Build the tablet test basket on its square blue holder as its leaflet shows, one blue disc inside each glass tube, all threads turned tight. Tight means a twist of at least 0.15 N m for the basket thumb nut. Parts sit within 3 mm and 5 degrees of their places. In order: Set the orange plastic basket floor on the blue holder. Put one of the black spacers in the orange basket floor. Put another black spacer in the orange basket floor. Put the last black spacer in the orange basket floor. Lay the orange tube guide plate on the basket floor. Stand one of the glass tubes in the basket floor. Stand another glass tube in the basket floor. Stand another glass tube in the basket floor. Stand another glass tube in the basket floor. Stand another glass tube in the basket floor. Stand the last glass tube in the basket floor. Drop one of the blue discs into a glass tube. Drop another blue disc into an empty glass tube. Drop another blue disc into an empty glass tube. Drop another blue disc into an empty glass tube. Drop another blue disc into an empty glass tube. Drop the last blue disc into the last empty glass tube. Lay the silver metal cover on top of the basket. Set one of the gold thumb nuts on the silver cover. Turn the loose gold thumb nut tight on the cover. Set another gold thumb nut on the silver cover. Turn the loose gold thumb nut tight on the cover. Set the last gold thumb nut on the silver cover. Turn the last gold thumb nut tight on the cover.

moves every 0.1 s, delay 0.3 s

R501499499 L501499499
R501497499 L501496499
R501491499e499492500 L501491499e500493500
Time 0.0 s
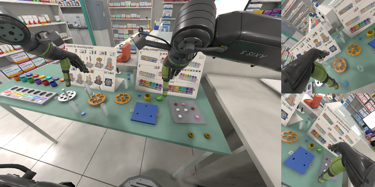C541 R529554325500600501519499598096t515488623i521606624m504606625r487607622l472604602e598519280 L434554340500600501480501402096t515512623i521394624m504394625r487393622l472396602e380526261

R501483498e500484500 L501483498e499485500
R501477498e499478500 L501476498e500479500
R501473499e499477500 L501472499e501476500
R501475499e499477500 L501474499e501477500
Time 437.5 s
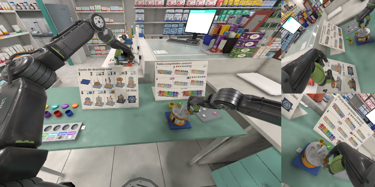C541 R576606334500600501494499600009t515529624i515562625m507545563r490542556l478542551e630548253 L482557378501600500413501452016t517475607i517431608m507456574r490459566l479461560e419536312

hold
Rt501509498i502491498
Rt500501499i500499499m500500502r500500501l500500501
Rt500495500i500505500r500499502l500499502
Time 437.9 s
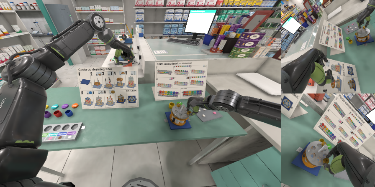C541 R575608334500600501493499600009t515529624i515562625m507545563r490542556l478542551e630549253 L482557378501600500413501452016t517475607i517431608m507456574r490459566l479461560e419536312

Rt497496500i502504500m500500503r500499503
Rt492498500i508502500m500500503l501499502
Rt487503500i512497500r500500502
Rt487507500i513493500r500500502l501500502
Rt493508500i507493500m500500501
Rt501509500i500491499m500500501
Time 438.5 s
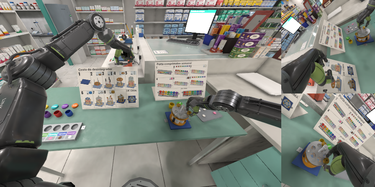C541 R575608334500600501493499600015t512525624i518566625m507545566r490541559l478541553e630549253 L482557378501600500413501452016t517475607i517431608m507456574r490459566l479461560e420536312

Rt507510499i495490497r500500501
Rt508510499i494490497m500500501
Rt508506499i495494498l500500501
Rt509505499
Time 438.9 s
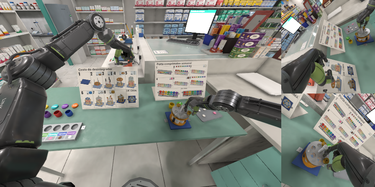C541 R575608334500600501493499600003t501533624i530558625m507545568r490541561l479540555e630549253 L482557378501600500413501452016t517475607i517431608m507456574r490459566l479461560e420536312

Ri495495498m500500501
Rt510506498i495495497
Rt510507498i494494497r500500501
Rt511508498i495493497
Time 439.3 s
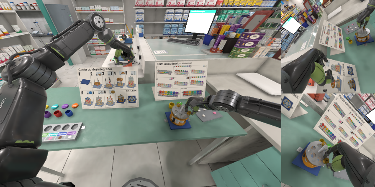C541 R575608334500600501493499600002t503534624i526557625m507545568r490541562l478540556e630549253 L482556378501600500413501452016t517475607i517431608m507456574r490459566l479461560e420536312

Ri495492497
Rt509509497i496492497
hold
Rt503498500i499502500
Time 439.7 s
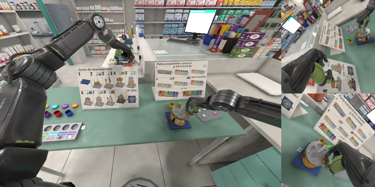C541 R575608334500600501493499600007t509530624i521560626m507545569r490541562l478540556e630549253 L482557378501600500413501452016t517475607i517431608m507456574r490459566l479461560e420536312

Rt501495500i500505500
Rt499496500i501505500
Rt494498500i505502500
R500499499t489502500i511498500
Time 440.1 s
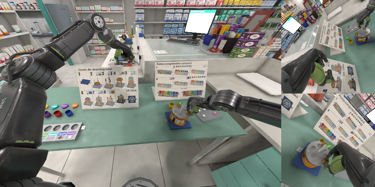C541 R575608334500600501493499600010t515529624i515562625m507545569r490541563l478540556e630549253 L482557378501600500413501452016t517475607i517431608m507456574r490459566l479461560e419536312

Rt486506500i513494500
Rt490508500i509493500
Rt497509499i502492499
Rt505510499i497490498
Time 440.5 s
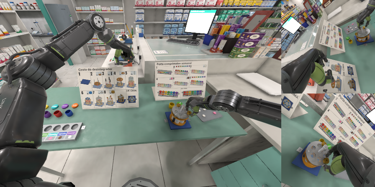C541 R575608334500600501493499600015t509525624i521566626m507545569r490541563l478540556e630549253 L482556378502600500413501452016t517475607i517431608m507456574r490459566l479461560e420536312

Rt508510499i494489498
Rt509506500i495493498
Rt509505500
Rt509505499i495494497
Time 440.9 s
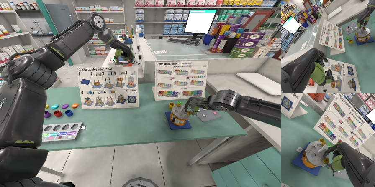C541 R576608334500600501494499600001t501535624i529556625m507545569r490541563l478540556e630549253 L482557378501600500413501452016t517475607i517431608m507456574r490459566l479461560e419536312

Rt510505498i495494497
Rt510506498i494494497
Rt511507498i495493497
Rt510508498i495492497
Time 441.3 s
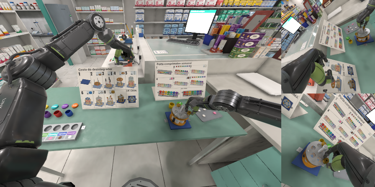C541 R576608334500600501493499600002t504534625i526557626m507545569r490541563l478540556e630549253 L482557378501600500413501452016t517475607i517431608m507456574r490459566l479461560e420536312

Rt509509497i496492497
Rt508510497
Rt503499500i498501500
Rt502496500i499504500
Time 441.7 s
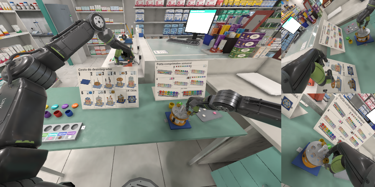C541 R576608334500600501493499600008t510530625i520561626m507545569r490541563l478540556e630549253 L482557378501600500413501452016t517475607i517431608m507456574r490459566l479461560e419536312

Rt501495500i500504500
Rt497497500i503503500
Rt491500500i509500500
Rt486505500i512496500
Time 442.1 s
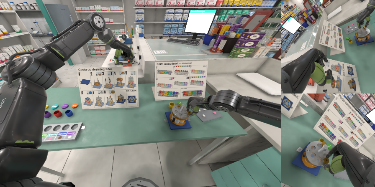C541 R576608333500600501493499600011t514528624i516564626m507545569r490541563l478540556e630549253 L482556378501600500413501452016t517475607i517431608m507456574r490459566l479461560e419536312

Rt487507500i511493500
Rt494508499i505492499
Rt503509499i499491498
Rt508510499i495490497
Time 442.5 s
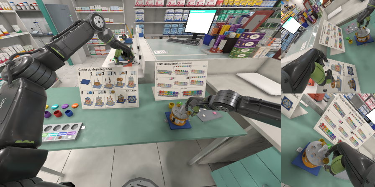C541 R575608334500600501493499600014t506526625i524565626m507545569r490541563l478540556e630549253 L482556378501600500413501452016t517475607i517431608m507456574r490459566l479461560e420536312

Rt509507500i495492498
hold
Rt509505499i496494498
Ri495494497
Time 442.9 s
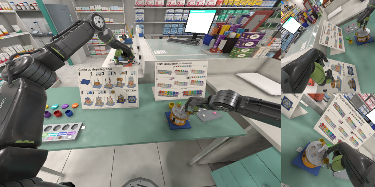C541 R576608334500600501494499600000t502535624i528556625m507545569r490541563l478540556e630549253 L482557378501600500413501452016t517475607i517431608m507456574r490459566l479461560e419536312

Rt510506498i494494497
Rt511506498i494494497
Rt511507498i495493497
Rt510509497i495492497
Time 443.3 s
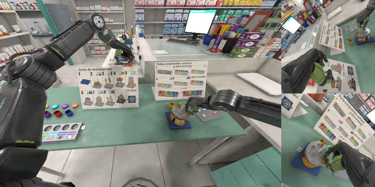C541 R576608334500600501493499600003t504533624i526557626m507545569r490541563l478540556e630549253 L482557378501600500413501452016t517475607i517431608m507456574r490459566l479461560e420536312

Rt508509497
Rt504500500i497501500
Rt502497500i498503500
Rt501495500i499505500
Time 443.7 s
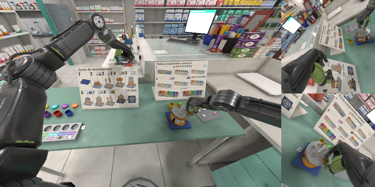C541 R576608334500600501493499600008t511530624i519561626m507545569r490541563l478540556e630549253 L482557378501600500413501452016t517475607i517431608m507456574r490459566l479461560e419536312

Rt499496500i501503500
Rt493499500i507501500
Rt488504500i512497500
Rt487507500i513494500
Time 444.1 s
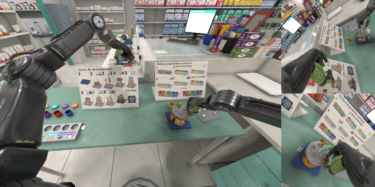C541 R575608333500600501493499600013t515527624i515564626m507545569r490541563l478540556e630549253 L482556378501600500413501452016t517475607i517431608m507456574r490459566l479461560e419536312

Rt492508499i508493499
Rt499508500i501492499
Rt505510499i495490498
Rt508510499i494490497
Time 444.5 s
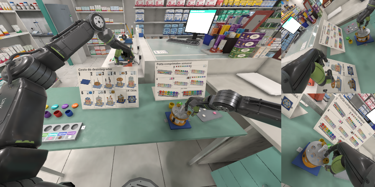C541 R576608334500600501494499600011t503528625i527563626m507545569r490541563l478540556e630549253 L482557378501600500413501452016t517475607i517431608m507456574r490459566l479461560e419536312

Rt509506500i496493498
Ri496494498
Rt509505499i495494498
Rt509506498i494494497
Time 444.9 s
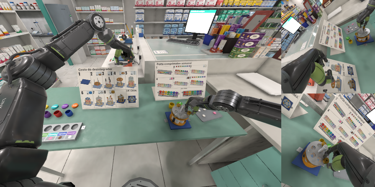C541 R575608334500600501493499600000t502535624i528556625m507545569r490541563l478540556e630549253 L482557378501600500413501452016t517475607i517431608m507456574r490459566l479461560e420536312

Rt510506498i494494497
Rt511507498i495493497
Rt510508497i495492497
Rt510509497i496492497
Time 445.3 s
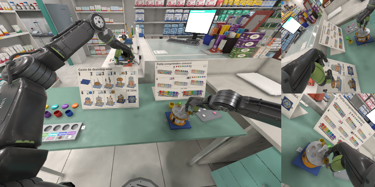C541 R575608334500600501493499600004t505532625i525558626m507545569r490541563l478540556e630549253 L482557378501600500413501452016t517475607i517431608m507456574r490459566l479461560e420536312

Ri497491497
Rt503499500i498502500
Rt501496500i499505500
Rt499496500i500505500
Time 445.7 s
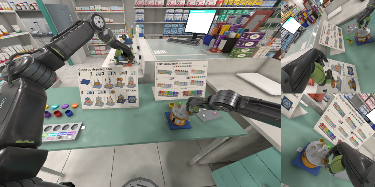C541 R576608334500600501493499600009t512529624i518561626m507545569r490541563l478540556e630549253 L482557378501600500413501452016t517475607i517431608m507456574r490459566l479461560e419536312

Rt495497500i504502500
Rt489501500i510499500
Rt486505500i513495500
Rt488507500i511493500
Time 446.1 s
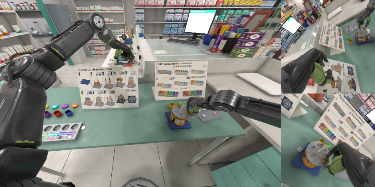C541 R575608333500600501493499600014t515526624i515565626m507545569r490541563l478540556e630549253 L482556378501600500413501452016t517475607i517431608m507456574r490459566l479461560e419536312

Rt496508499i504492499
Rt504510499i497491498
Rt509511499i494489497
Rt509506500i495493498
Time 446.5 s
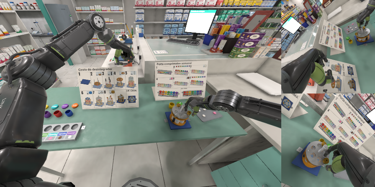C541 R576608334500600501493499600010t500529625i529562626m507545569r490541563l478540556e630549253 L482557378501600500413501452016t517475607i517431608m507456574r490459566l479461560e419536312

Rt509505500
Rt509505499i495494497
Rt509506498i495494497
Rt510506498i495494497
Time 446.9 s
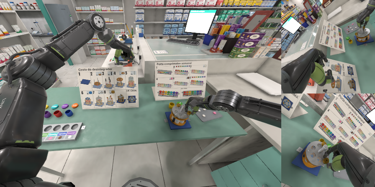C541 R575608334500600501493499600000t502535624i527556625m507545569r490541563l478540556e630549253 L482557378501600500413501452016t517475607i517431608m507456574r490459566l479461560e420536312

Rt511507498i495493497
Ri495493497
Rt510509497i495492497
hold
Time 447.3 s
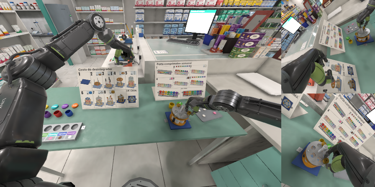C541 R576608334500600501493499600005t506532624i523559626m507545569r490541563l478540556e630549253 L482557378501600500413501452016t517475607i517431608m507456574r490459566l479461560e420536312

Rt504499500i497500500
Rt502497500i499503500
Rt501495500i499505500
Rt498497500i503503500
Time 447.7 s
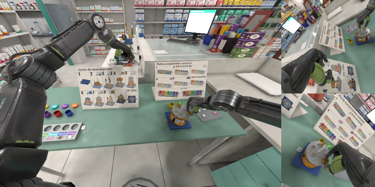C541 R576608334500600501493499600009t513530624i517562626m507545569r490541563l478540556e630549253 L482557378501600500413501452016t517475607i517431608m507456574r490459566l479461560e419536312

Rt492499500i508501500
Rt487504500i512496500
Rt487507500i512493500
Rt493508499i507493499
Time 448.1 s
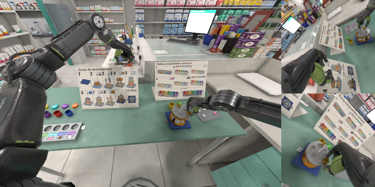C541 R575608333500600501493499600015t514525624i516566626m507545569r490541563l478540556e630549253 L482556378501600500413501452016t517475607i517431608m507456574r490459566l479461560e420536312

Rt501509499i500492498
Rt507510499i495490498
Rt508510499i494490498
Rt508506500i495493499
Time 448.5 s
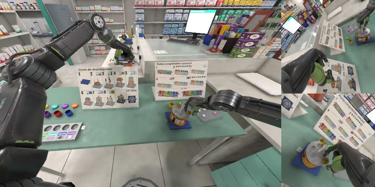C541 R576608334500600501493499600007t500531624i530560626m507545569r490541563l478540556e630549253 L482557378501600500413501452016t517475607i517431608m507456574r490459566l479461560e419536312

Rt509505500i496494498
Rt509505499i495494497
Rt510506498i495494496
Rt510507498i494494497
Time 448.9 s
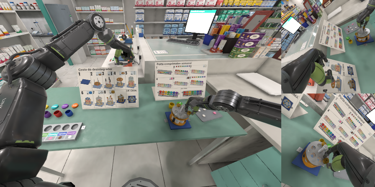C541 R575608334500600501493499600001t502534624i527556626m507545569r490541563l478540556e630549253 L482556378501600500413501452016t517475607i517431608m507456574r490459566l479461560e420536312

Rt511508498i495493497
Rt510508497i495492497
Rt509509497i496492497
hold
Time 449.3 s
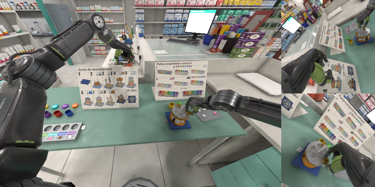C541 R576608334500600501493499600006t507531624i523559626m507545569r490541563l478540556e630549253 L482557378501600500413501452016t517475607i517431608m507456574r490459566l479461560e420536312

Rt502498500i498502500
Rt501495500i499505500
Rt500496500i501505500
Rt495498500i506502500
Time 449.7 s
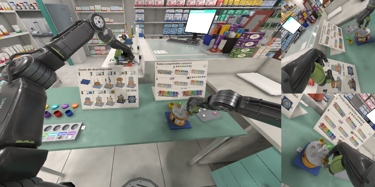C541 R576608334500600501493499600009t514529624i516562626m507545569r490541563l478540556e630549253 L482557378501600500413501452016t517475607i517431608m507456574r490459566l479461560e419536312

Rt489502500i511498500
Rt486506500i513494500
Rt490508500i509493500
Rt497508500i502492499
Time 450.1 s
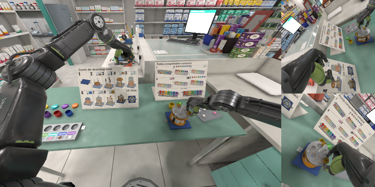C541 R576608333500600501493499600016t514525624i518566626m507545569r490541563l478540556e630549253 L482556378501600500413501452016t517475607i517431608m507456574r490459566l479461560e420536312

Rt504510499i496490498
Rt508510499i494489497
Rt509506499i495493498
hold
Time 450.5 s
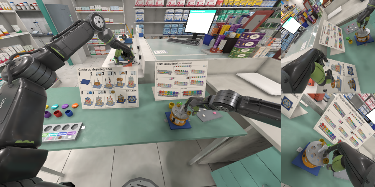C541 R576608334500600501494499600005t500532624i530559626m507545569r490541563l478540556e630549253 L482557378501600500413501452016t517475607i517431608m507456574r490459566l479461560e419536312

Rt509505499i495494497
Rt509506499i495494497
Rt510507498i494494497
Rt511507498i495493497
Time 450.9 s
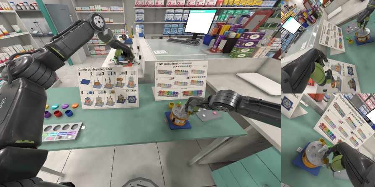C541 R575608334500600501493499600002t503534624i527557626m507545569r490541563l478540556e630549253 L482557378501600500413501452016t517475607i517431608m507456574r490459566l479461560e420536312

Rt511508497i495493497
Ri496492497
Rt508510497i497491497
Rt502499500i497501500
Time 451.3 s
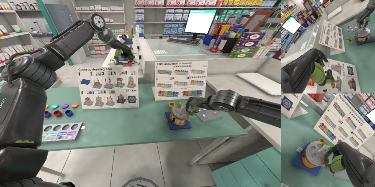C541 R576608334500600501493499600007t508531624i521560626m507545569r490541563l478540556e630549253 L482557378501600500413501452016t517475607i517431608m507456574r490459566l479461560e420536312

Rt501496500i499504500
Rt500495500i500505500
Rt497497500i504503500
Rt491501500i509500500
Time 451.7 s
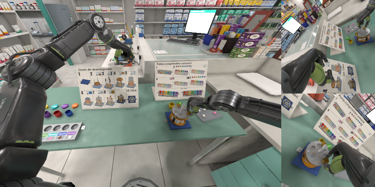C541 R576608334500600501493499600010t514529624i516562626m507545569r490541563l478540556e630549253 L482557378501600500413501452016t517475607i517431608m507456574r490459566l479461560e419536312

Rt487505500i513495500
Rt487507500i511493500
Rt494508499i505492499
Rt502509499i498491498
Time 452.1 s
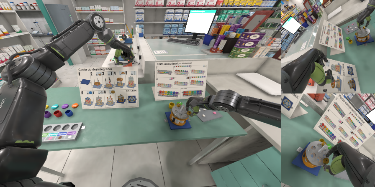C541 R575608334500600501493499600015t511525624i520566626m507545569r490541563l478540556e630549253 L482556378502600500413501452016t517475607i517431608m507456574r490459566l479461560e420536312

Rt508510499i494490498
Rt510507500
Ri496494498
Rt509506499i496494497
